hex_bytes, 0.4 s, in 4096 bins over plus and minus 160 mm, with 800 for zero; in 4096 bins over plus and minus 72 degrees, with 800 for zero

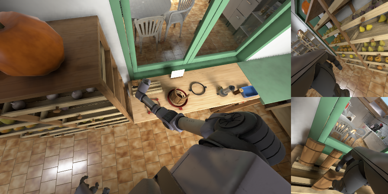R -11 848 456, 0 100 2, 16 -2 99, 11, tips 15 27 124, 22 64 125, 5 44 74, -11 40 66, -27 38 59. L -308 692 -236, -16 98 7, 90 17 -39, 34, tips 15 -12 124, 23 -80 125, 5 -43 74, -11 -40 66, -27 -38 60. Base. Head -41 68. Camera 1010, 0 93 37, 100 0 0

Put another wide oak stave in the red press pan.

7FF7FB868800800800F2480384E8007FC7A48018008008008018107FE800800800800800800800800800A4A800800800800800800800800800800800800800800800800800800800800
